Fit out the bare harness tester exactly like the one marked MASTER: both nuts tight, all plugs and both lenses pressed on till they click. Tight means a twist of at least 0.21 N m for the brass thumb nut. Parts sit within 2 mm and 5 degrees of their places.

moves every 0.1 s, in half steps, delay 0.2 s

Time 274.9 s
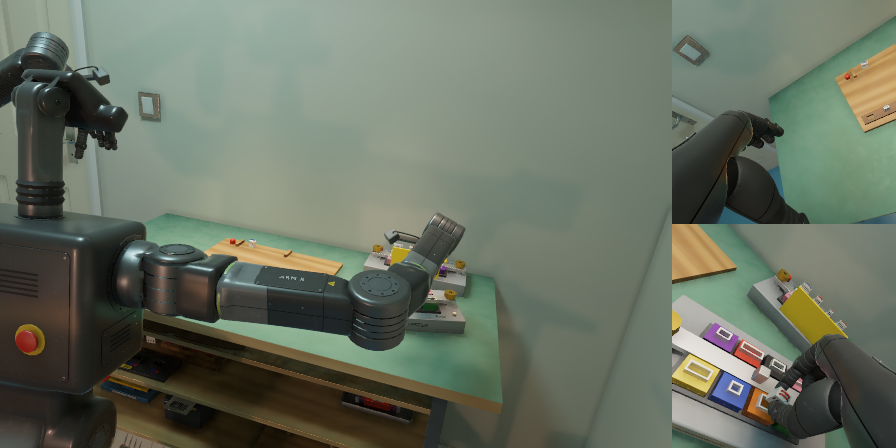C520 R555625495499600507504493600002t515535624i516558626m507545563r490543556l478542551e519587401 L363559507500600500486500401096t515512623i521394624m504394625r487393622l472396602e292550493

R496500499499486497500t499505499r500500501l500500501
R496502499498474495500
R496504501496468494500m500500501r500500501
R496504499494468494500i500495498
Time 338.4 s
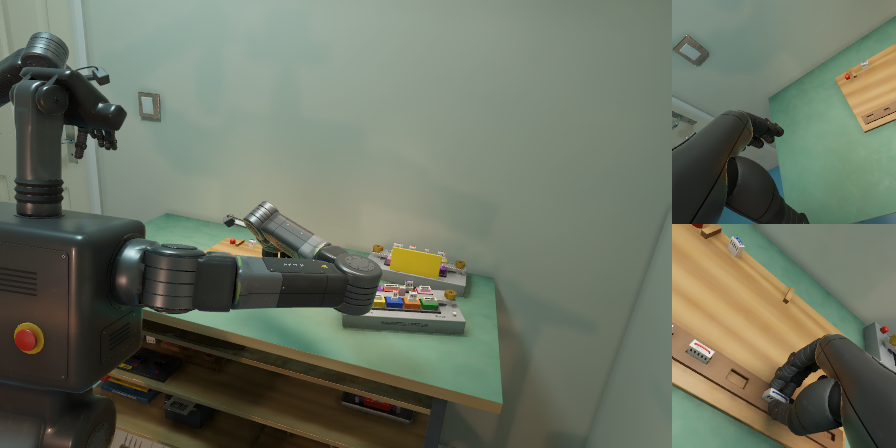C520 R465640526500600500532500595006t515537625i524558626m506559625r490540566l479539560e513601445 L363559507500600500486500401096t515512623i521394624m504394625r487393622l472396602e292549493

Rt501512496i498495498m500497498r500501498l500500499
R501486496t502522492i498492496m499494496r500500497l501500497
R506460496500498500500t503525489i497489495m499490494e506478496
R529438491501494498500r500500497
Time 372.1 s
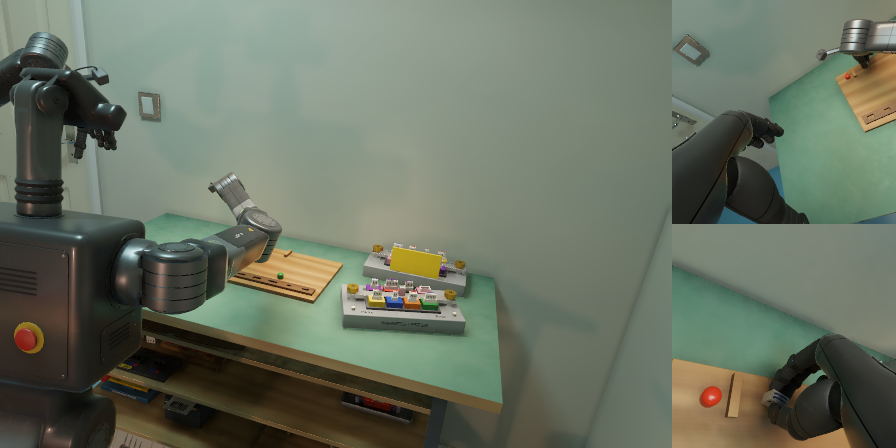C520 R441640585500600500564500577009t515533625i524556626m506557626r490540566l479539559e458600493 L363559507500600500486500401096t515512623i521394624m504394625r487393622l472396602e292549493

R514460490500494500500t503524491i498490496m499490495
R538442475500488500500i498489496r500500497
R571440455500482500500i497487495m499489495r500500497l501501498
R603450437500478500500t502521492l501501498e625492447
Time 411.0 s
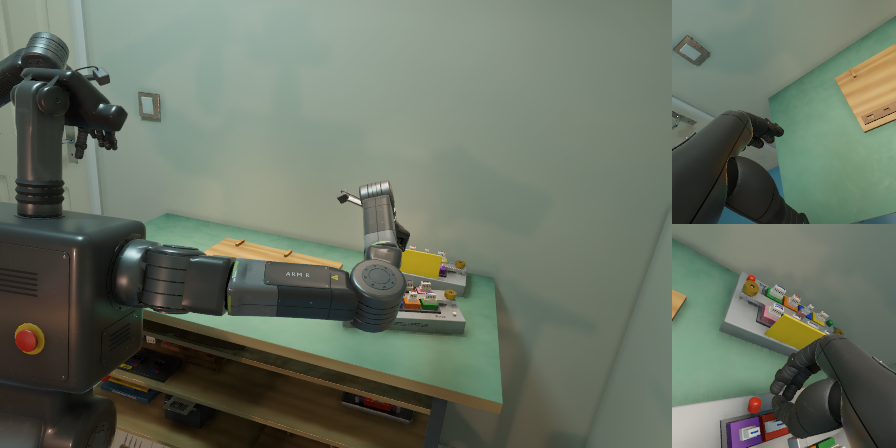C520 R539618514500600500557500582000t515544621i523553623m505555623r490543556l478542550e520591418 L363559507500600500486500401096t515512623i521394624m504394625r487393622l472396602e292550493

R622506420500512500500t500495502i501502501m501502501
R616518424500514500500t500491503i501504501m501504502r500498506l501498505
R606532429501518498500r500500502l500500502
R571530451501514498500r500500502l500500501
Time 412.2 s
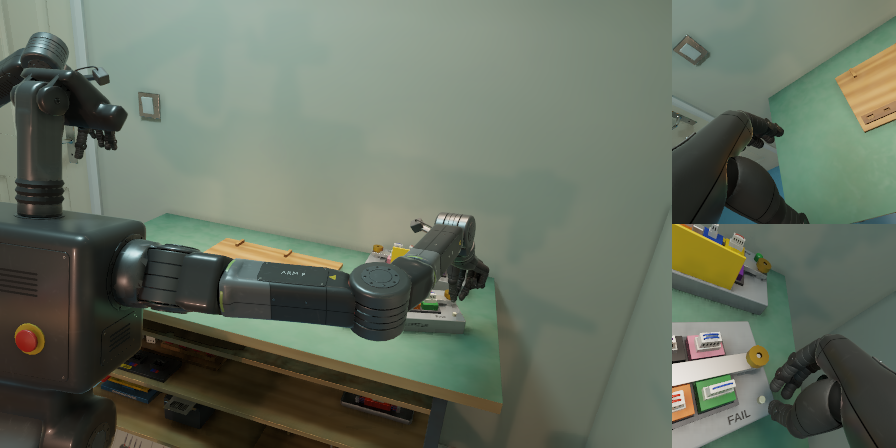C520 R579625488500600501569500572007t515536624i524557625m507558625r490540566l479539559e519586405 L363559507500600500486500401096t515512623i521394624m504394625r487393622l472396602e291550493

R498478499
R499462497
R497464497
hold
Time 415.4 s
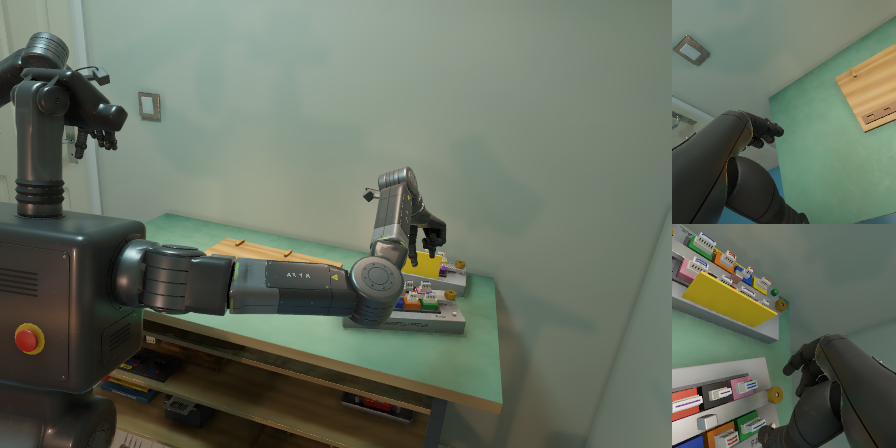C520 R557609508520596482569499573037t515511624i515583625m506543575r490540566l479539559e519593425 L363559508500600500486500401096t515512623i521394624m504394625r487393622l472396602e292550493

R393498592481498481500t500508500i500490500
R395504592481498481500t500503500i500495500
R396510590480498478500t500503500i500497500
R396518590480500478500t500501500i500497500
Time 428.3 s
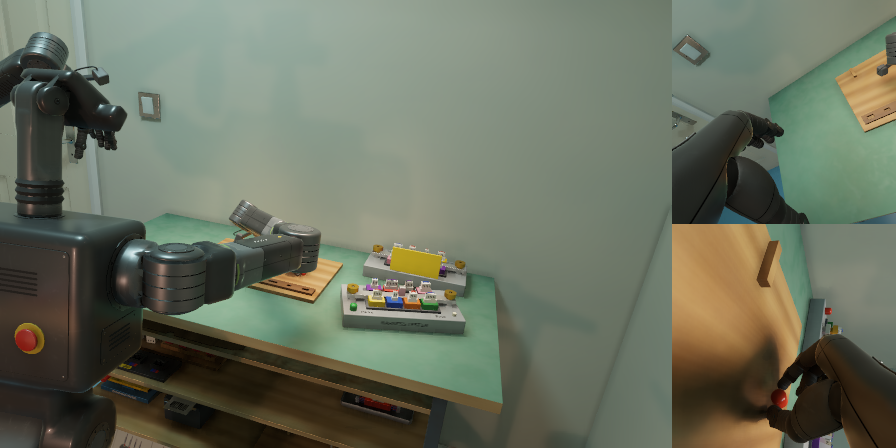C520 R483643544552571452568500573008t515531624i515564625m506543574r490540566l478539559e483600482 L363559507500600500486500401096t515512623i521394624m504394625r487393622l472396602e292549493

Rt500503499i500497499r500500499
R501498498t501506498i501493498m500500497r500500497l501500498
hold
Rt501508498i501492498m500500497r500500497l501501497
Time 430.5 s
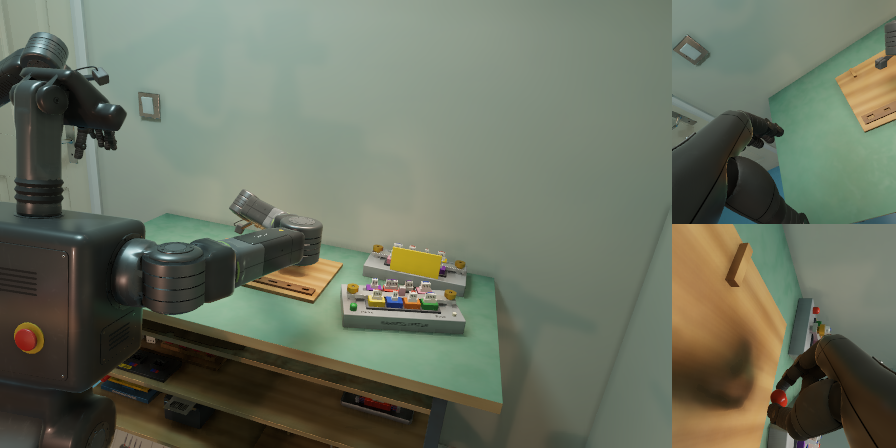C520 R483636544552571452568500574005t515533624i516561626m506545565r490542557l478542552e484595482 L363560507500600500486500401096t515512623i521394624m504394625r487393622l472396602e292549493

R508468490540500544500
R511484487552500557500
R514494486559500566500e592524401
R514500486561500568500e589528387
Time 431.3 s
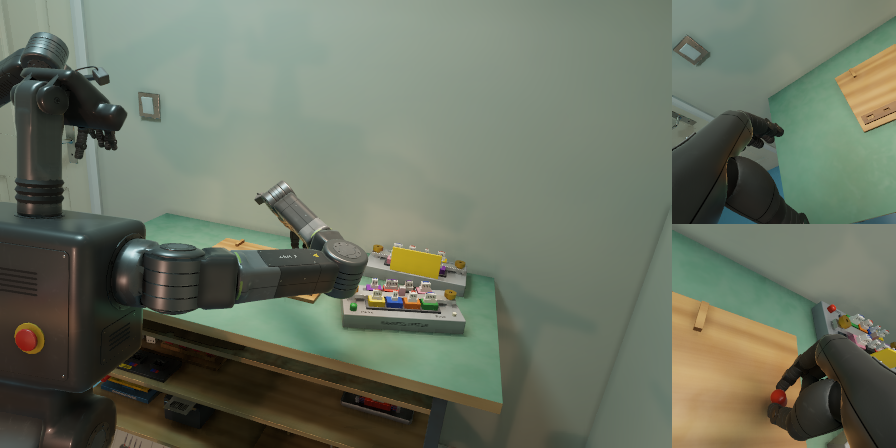C520 R484633543497600503568499574005t515533624i516561626m506545565r490542557l478542552e508600455 L363560507500600500486500401096t515512623i521394624m504394625r487393622l472396602e292549493

R507532487551500559500
R505534491538500543500
R499526496521500524500
R499512497509500510500
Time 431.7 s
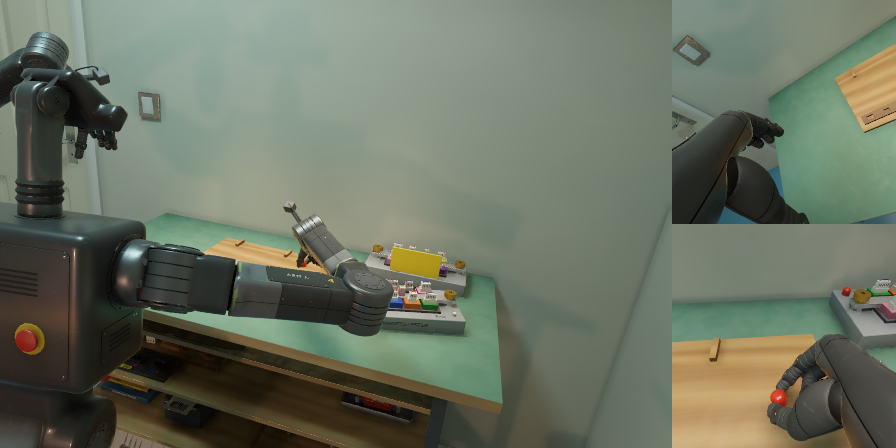C520 R485637542457581540568500573005t515533624i516561626m506545565r490542557l478542552e517603430 L363559507500600500486500401096t515512623i521394624m504394625r487393622l472396602e292549493

hold
hold
hold
R501502498
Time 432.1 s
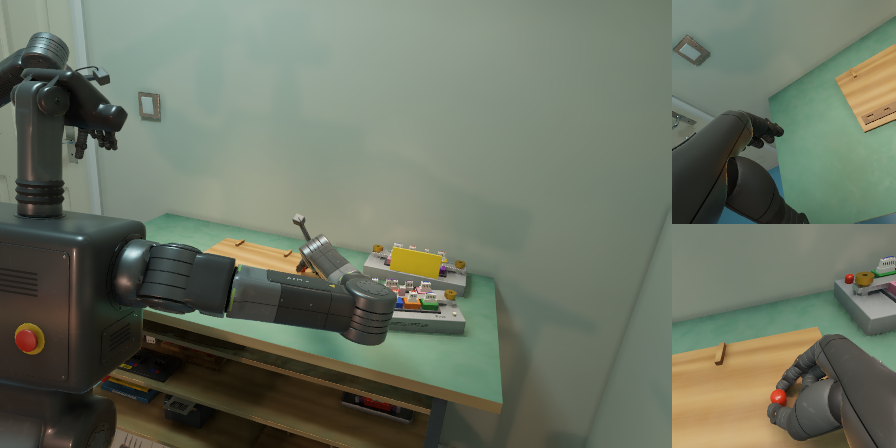C520 R485640542448571548568500574005t515533624i516561626m506545565r490542557l478542552e518603426 L363559508500600500486500401096t515512623i521394624m504394625r487393622l472396602e292550493

R500508500
R498510499
R496510499
R499508497
R499506497t501506499i500495499
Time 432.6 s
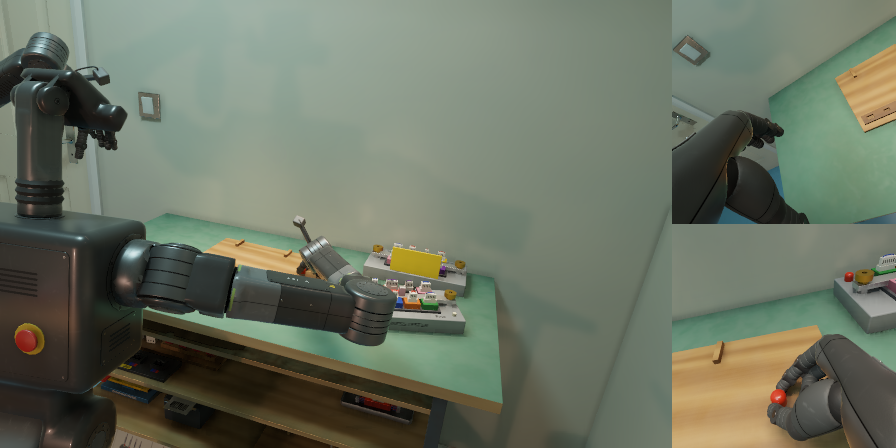C520 R485642542449571548568500573005t515533624i516561626m506545565r490542557l478542552e518604426 L363559507500600500486500401096t515512623i521394624m504394625r487393622l472396602e292550493

Rt500502500i500498500
Rt499499500i500501500
Rt499498500
Rt499497500i500502500
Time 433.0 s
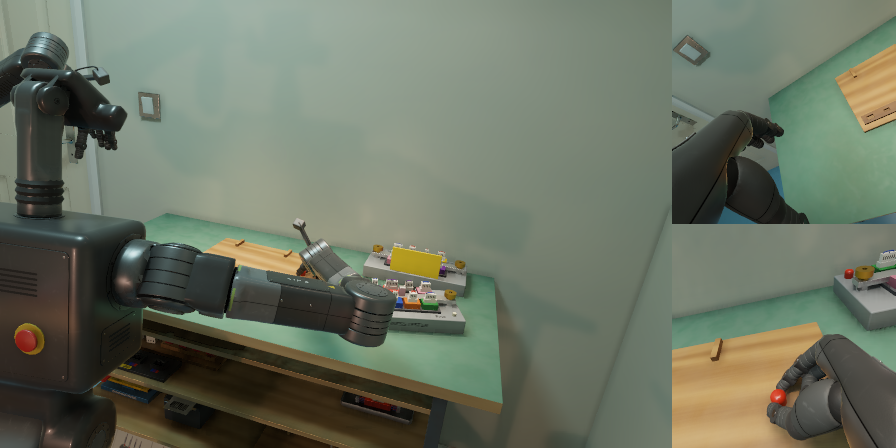C520 R485643542449571548568500573005t516533625i515562626m506545565r490542557l478542552e518604425 L363559507500600500486500401096t515512623i521394624m504394625r487393622l472396602e292550493

Rt499497500i500502500
R496500499t499493500i500506500m500500502r500500501l500499501
Rt499491500i500508499m500498504r500498503l501498503
Rt499490500i499508499m500499503r500499506l500499502
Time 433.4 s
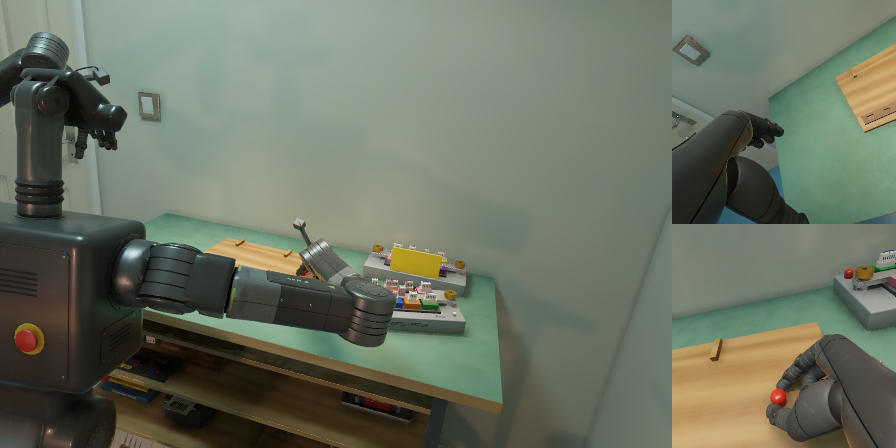C520 R485643542449571548568500573007t516531624i516563626m506545565r490542557l478542552e518604426 L363559507500600500486500401096t515512623i521394624m504394625r487393622l472396602e292550493

Rt498491500i499506499m500498505l501498503
Ri499502500m500500506r500500503l500499505
Rt498499500i500502500r500500504
Rt499507499i500496500m500501502r500500502
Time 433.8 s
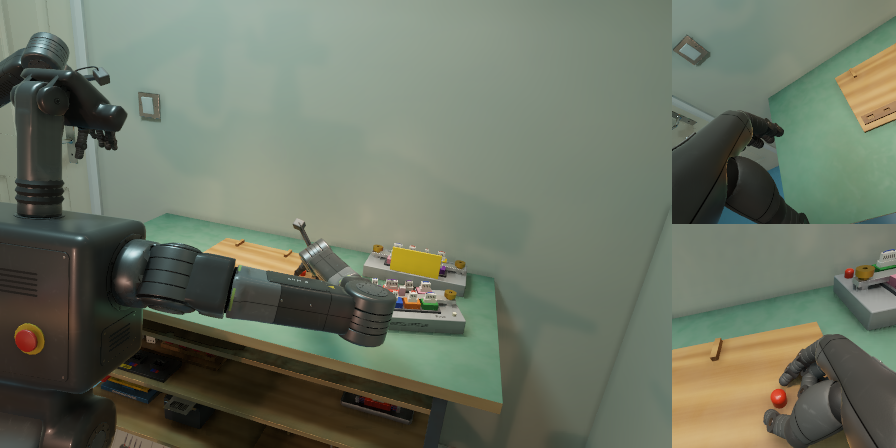C520 R485643542449571548568500573018t516524624i515570625m506543569r490540562l478540554e518604426 L363559507500600500486500401096t515512623i521394624m504394625r487393622l472396602e292550493

Rt500510499i501494499m500500497r499501498l501501498
Rr500500497
Rm500500497r500500497
R498490499i500498500m500500497r500500497l500500498
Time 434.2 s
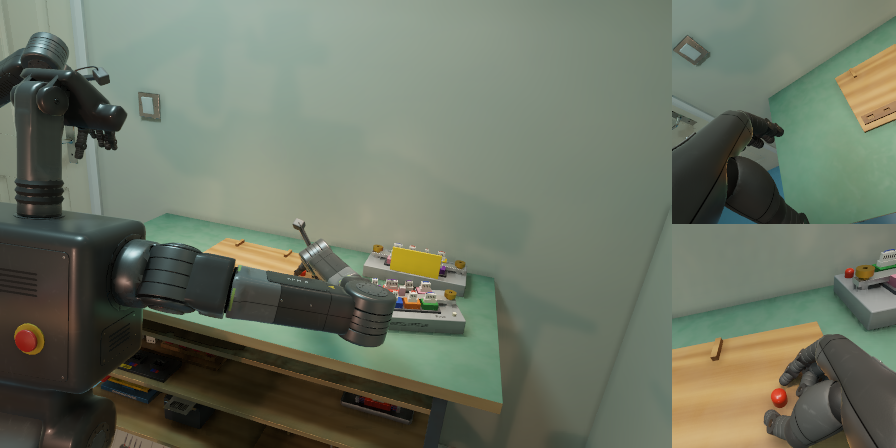C520 R485643542449571548568500573015t516527624i515569625m506543573r490540565l479539558e518604426 L363559507500600500486500401096t515512623i521394624m504394625r487393622l472396602e292550493

R498480499t498493501i499503501m500500502r500500502l500500502
R498466499m500500505r500499503
R499458497i499504501l500500503
R499462497t500498501m500500502r500500502l500500502
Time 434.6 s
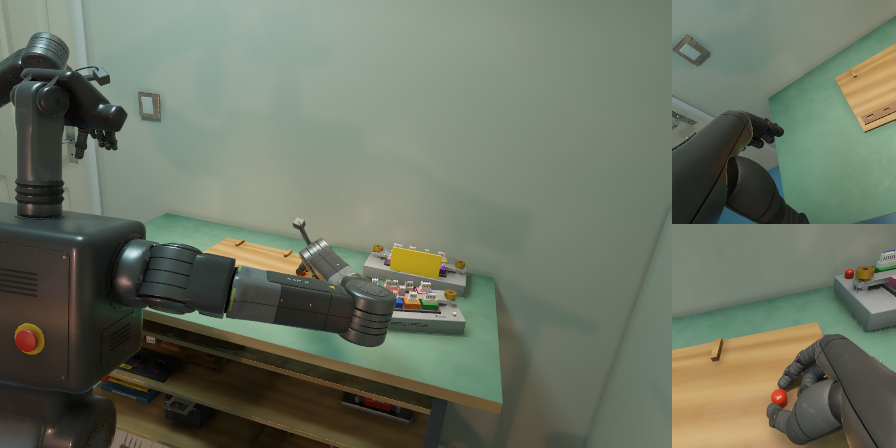C520 R485642542449571548568500573009t516531623i516566624m507543569r490541561l479540556e518604426 L363559508500600500486500401096t515512623i521394624m504394625r487393622l472396602e292550493

Rm500501501r500500502
R498492499
hold
hold
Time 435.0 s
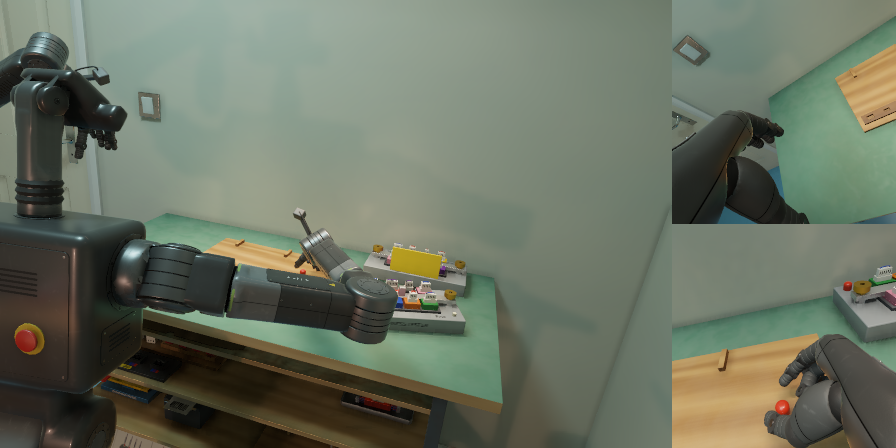C520 R485636542449571548568500573017t515524625i515570625m507543574r490540565l479540559e518602425 L363559507500600500486500401096t515512623i521394624m504394625r487393622l472396602e292550493

R496482499489500488500
R496466501477500475500
R490464505460500456500
R489476507447500441500
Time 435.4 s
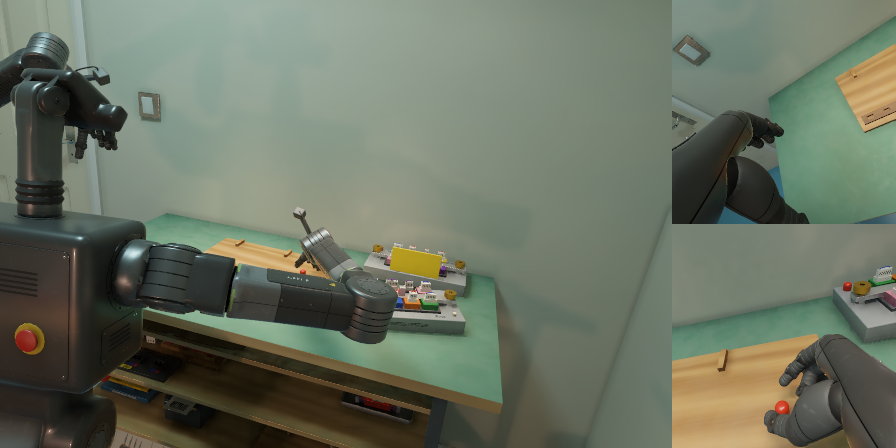C520 R485636542450573546568500573017t515524625i515570625m507544574r490540566l479540559e518602426 L363559507500600500486500401096t515512623i521394624m504394625r487393622l472396602e292550493

R487486508439500432500
R487488508441500434500
R490492505460500456500
hold
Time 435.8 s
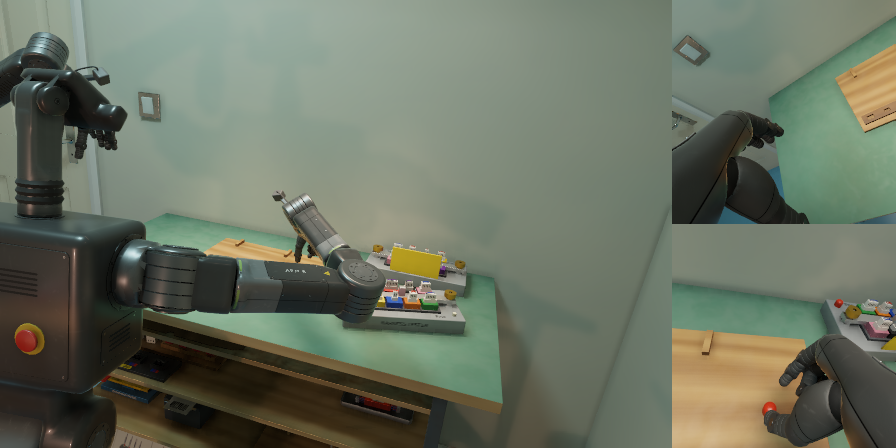C520 R485632542481597518568500573017t515524625i515570625m507544574r490540566l479540559e513602446 L363559508500600500486500401096t515512623i521394624m504394625r487393622l472396602e292550493

R501498496496500494500
hold
hold
Rt500499500i500501501
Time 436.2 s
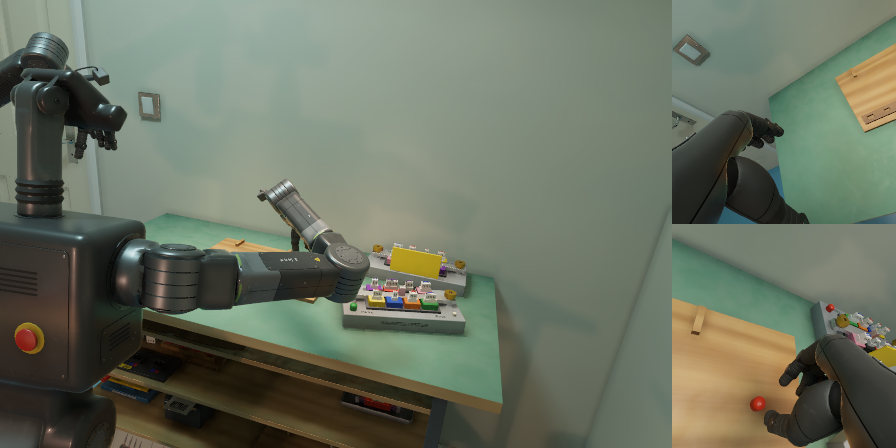C520 R485631542500600500568500573017t515524625i515570625m507544574r490540566l479540559e507601457 L363559507500600500486500401096t515512623i521394624m504394625r487393622l472396602e292549493

Rt500491501i501507501m499501508
Rt499479501i502520502m498511532
Rt500473500i505523501m497536548
Rt500473498i506522500m500553541
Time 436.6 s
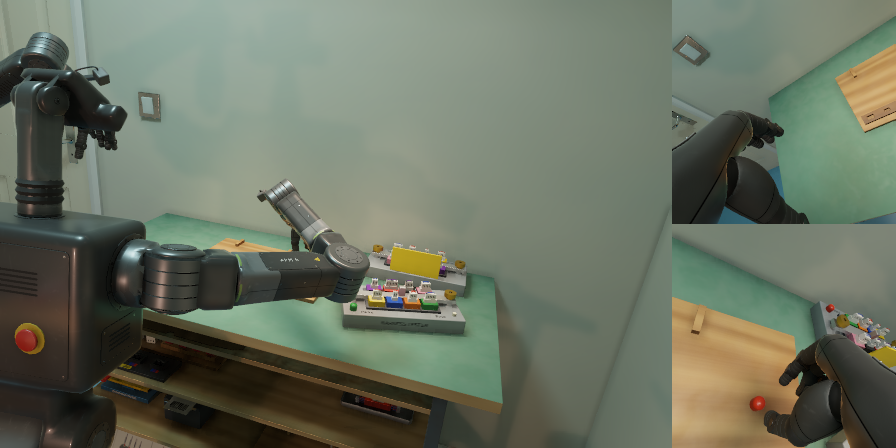C520 R485631542500600500568500574020t515523625i515572626m506544576r490540566l479540559e507601457 L363559508500600500486500401096t515512623i521394624m504394625r487393622l472396602e292549493

Rt501482497i506518497m501548520
Rt500489497i504512497
Rm501514500
Rm501508500
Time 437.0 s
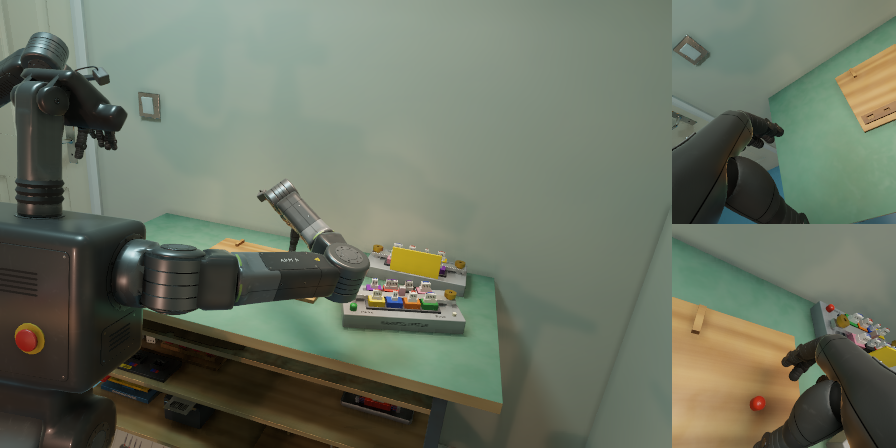C520 R485631542500600500568500574088t515492624i521599626m505591626r490540566l479540559e507601457 L363559507500600500486500401096t515512623i521394624m504394625r487393622l472396602e292549493

hold
hold
hold
hold
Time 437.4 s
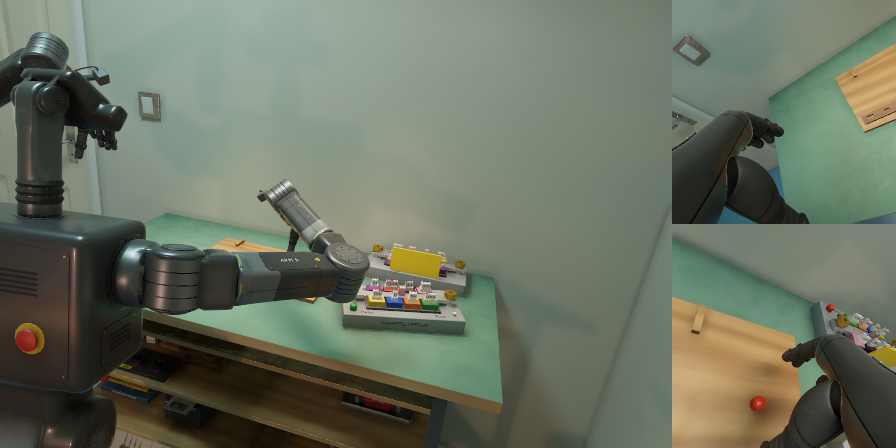C520 R485631542500600500568500574096t515487623i523603625m506606626r490540566l479540559e507601457 L363559507500600500486500401096t515512623i521394624m504394625r487393622l472396602e292549493

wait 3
R496498499500496500500t500510502i501497500m500496500
R496502499500492500500t500516502i501492500m500491500e504494495
R498504499502492501500t500517502i500490500m500489500
R498504499502492501500t500513500m500489500
R496506501500494500500t500511500i500493499m500488500
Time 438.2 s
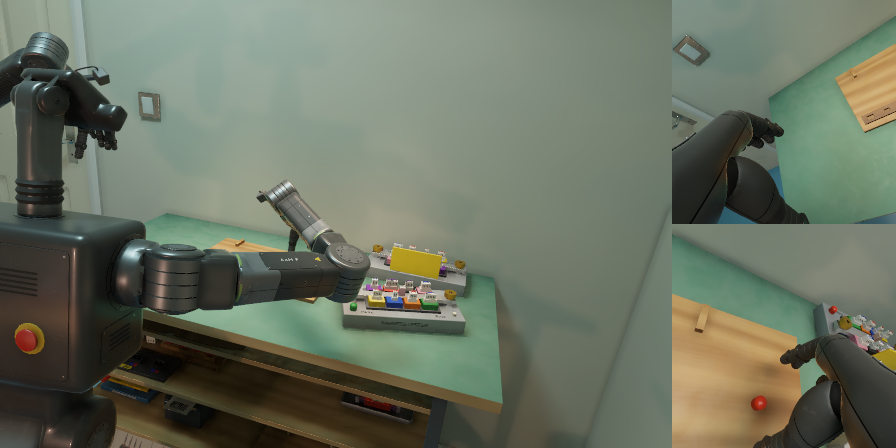C520 R485632542500600500565500576085t515498624i524596627m506600626r490540566l479540559e508600456 L363559507500600500486500401096t515512623i521394624m504394625r487393622l472396602e292549493

R498506499500494500500t500512500i500490500m500488500
R498508499500494500500t500514500i500489500m500488500
R498506499t500511500i500489500m500488500
R498506499500496500500t500509500i500489500m500488500
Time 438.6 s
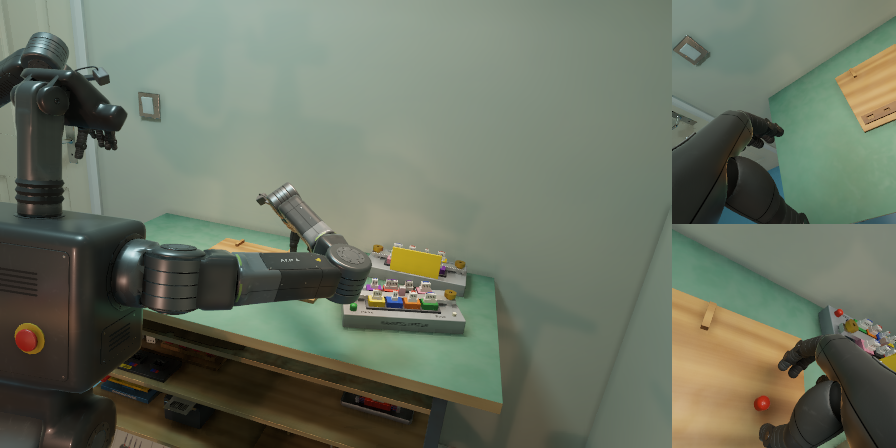C520 R484633542500600500562500579057t515513625i524585626m506586626r490540566l479540559e508600455 L363559507500600500486500401096t515512623i521394624m504394625r487393622l472396602e292549493

R498508499t500503500i500488500m500488500
R499508497501498498500t500502500i500495500m500494500
R499508497501498498500t500503500i500494500m500495500
R499506497t500504499i500498499m500498499r500501499
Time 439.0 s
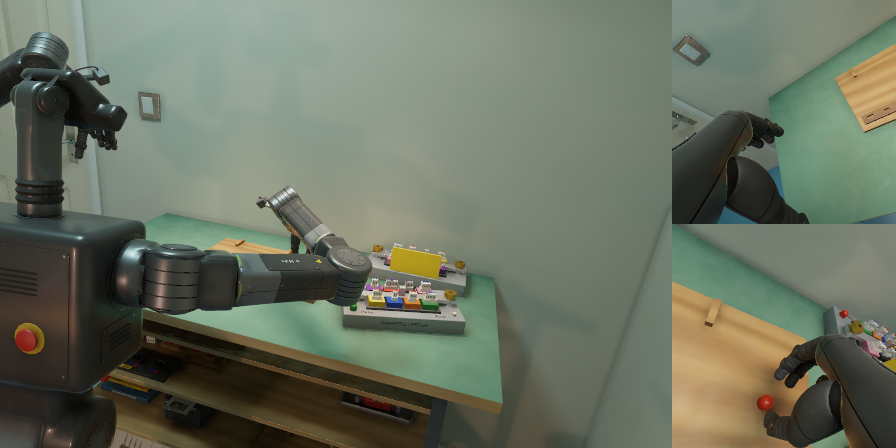C520 R484635543500600500560500580033t515523625i524572626m506571626r490540566l479540559e508601455 L363559507500600500486500401096t515512623i521394624m504394625r487393622l472396602e292549493

R499506497t500501500i500497500m500498500r500501500
R498504499t500503499i500498499m500498499
R498504499t500500501i500499500m500500501
R498502499t500501500m500501500
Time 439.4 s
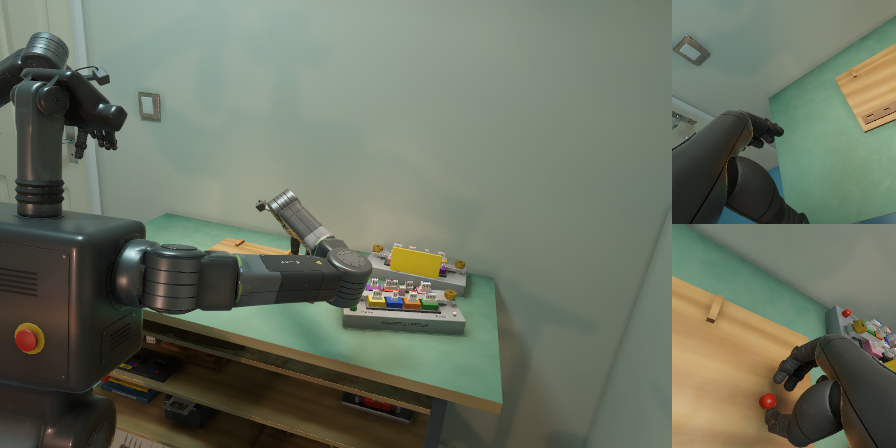C520 R484637542501600500559500581027t515526624i523568625m506568625r490540566l479540559e509602454 L363559507500600500486500401096t515512623i521394624m504394625r487393622l472396602e292549493

R499502497t500499500m500501500
hold
hold
hold
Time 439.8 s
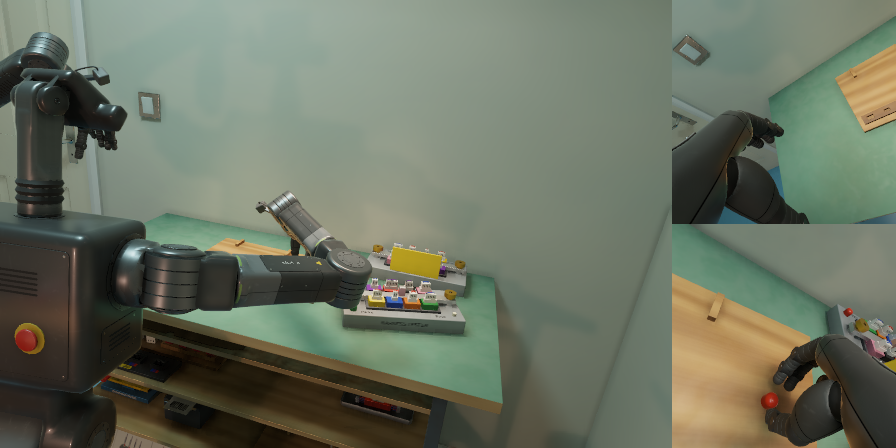C520 R484638542500600500559500580027t515526624i523567625m506568625r490541566l479540559e509602454 L363559507500600500486500401096t515512623i521394624m504394625r487393622l472396602e292549493

R498506499
R500514500
R501516498
R499512497t500502500i500498500m500498500
R499508497t500508500i500493500m500492500
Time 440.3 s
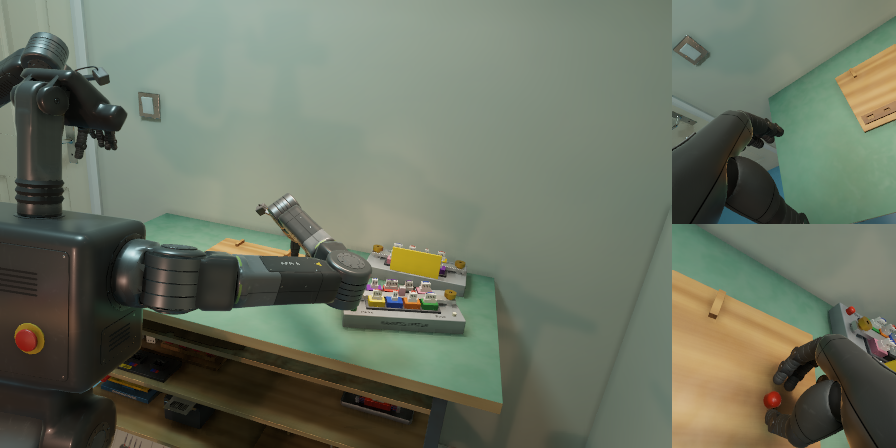C520 R484640543500600500559500581027t515525624i523567625m506568625r490541566l479540559e509603454 L363559507500600500486500401096t515512623i521394624m504394625r487393622l472396602e292549493

R498504499t500502500i501500500m500499500
R498500499t501509498i500497499m500496499r500500498l500500499
Rt500502500i500497500m500497500r499500500l500499500
Rt500503500i500496500
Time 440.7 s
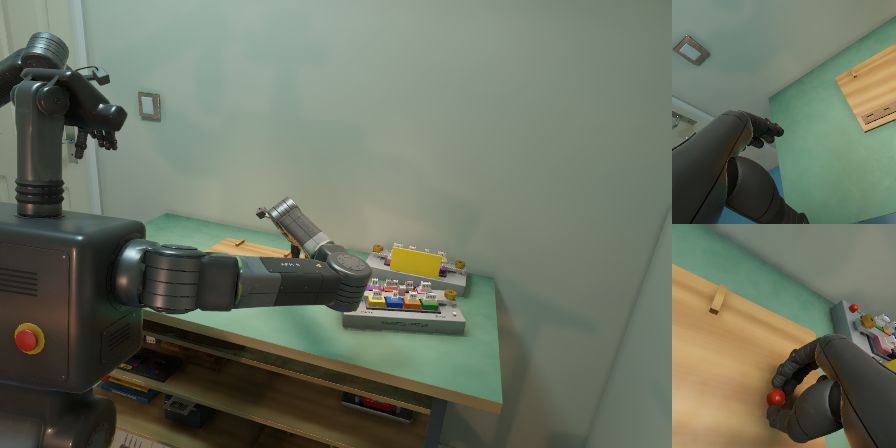C520 R485642543500600500559500580019t515530624i524564625m506564625r490541566l479540559e509604453 L363559507500600500486500401096t515512623i521394624m504394625r487393622l472396602e292549493

Rm500496501r500500501
Rt500503500i500496500m500496500
R501484496t501506498i499497499m500497498r500500499
R507458492t501515495i498494498m500494496r500500497l501501498
